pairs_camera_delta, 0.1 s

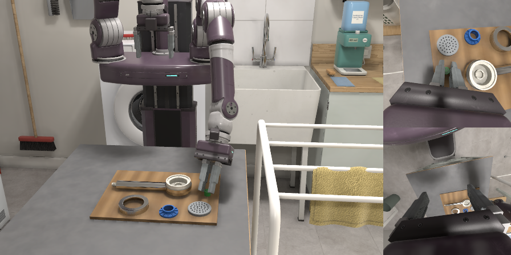R -117 -236 1247, 1 93 37, 99 3 -11, 94. L 41 162 1046, -22 95 -21, -92 -14 36, 17. Base. Camera 574, -1 -93 -37

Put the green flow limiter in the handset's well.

R: position x=+0 y=+0 z=+0 rotation rx=-0.1 ry=+0.0 rz=+0.0 | L: position x=-1 y=-11 z=-4 grip=-16 | base forward=+0 left=+0 turn_left=+0.0
